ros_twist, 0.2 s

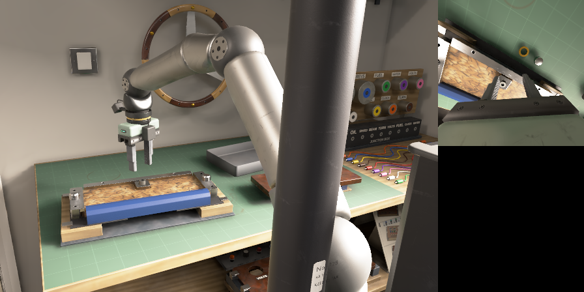R 656 105 952, 1 1 -100, 52 -86 0, 50. Base. Camera -284 346 1333, 84 -43 -32, -45 -89 2

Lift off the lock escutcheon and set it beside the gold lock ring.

twist: {linear: {x: -0.121, y: 0.024, z: -0.043}, angular: {x: 0.00, y: 0.00, z: -1.57}}
gripper: {position: 0.050}
cmd_vel: {linear: {x: 0.000, y: 0.000}, angular: {z: 0.00}}
